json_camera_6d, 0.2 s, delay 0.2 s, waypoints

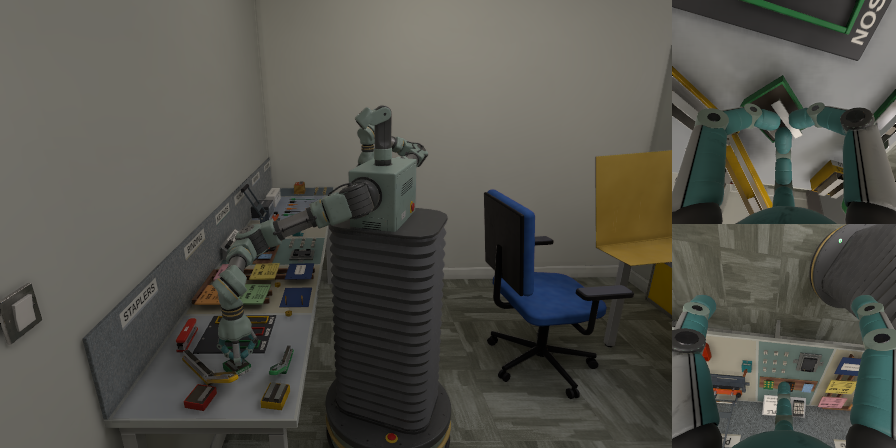R 155 -201 2051, 4 94 33, -42 31 -85, 142, tips 0 -82 147, 71 41 147, -71 41 147. L -281 395 1237, 3 94 33, 74 -24 62, 11, tips 0 14 132, 11 -7 132, -11 -7 132. Base. Camera 799, -3 -94 -33
{"right": {"position": [0.155, -0.201, 2.051], "rotation": [0.908, 0.105, -0.405, -0.417, 0.312, -0.854], "gripper": 0.142, "thumb": [0.000, -0.082, 0.147], "index": [0.071, 0.041, 0.147], "middle": [-0.071, 0.041, 0.147]}, "left": {"position": [-0.281, 0.395, 1.237], "rotation": [-0.669, -0.223, 0.709, 0.743, -0.245, 0.623], "gripper": 0.011, "thumb": [0.000, 0.014, 0.132], "index": [0.011, -0.007, 0.132], "middle": [-0.011, -0.007, 0.132]}, "base": [0.000, 0.000, 0.000]}

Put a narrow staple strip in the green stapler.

{"right": {"position": [0.155, -0.201, 2.050], "rotation": [0.908, 0.106, -0.405, -0.417, 0.312, -0.854], "gripper": 0.142, "thumb": [0.000, -0.082, 0.147], "index": [0.071, 0.041, 0.147], "middle": [-0.071, 0.041, 0.147]}, "left": {"position": [-0.206, 0.371, 1.257], "rotation": [-0.239, -0.310, 0.920, 0.971, -0.108, 0.216], "gripper": 0.008, "thumb": [0.000, 0.013, 0.131], "index": [0.010, -0.006, 0.131], "middle": [-0.010, -0.005, 0.131]}, "base": [0.000, 0.000, 0.000]}
